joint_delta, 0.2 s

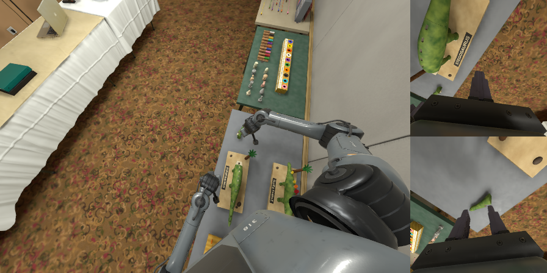R joints 5 58 -36 91 -54 -47 95, 349 -468 139, 9 -25 -96, 9 97 -24, 42. L joints -5 4 -57 99 -5 -82 32, 229 -100 173, 6 -18 -98, 50 86 -13, 0. Torso joints 708. Base. Camera 206 -31 996, 30 -20 -93, -56 -83 0

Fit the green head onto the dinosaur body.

R495484516465535499535500 L500500501500500500500500
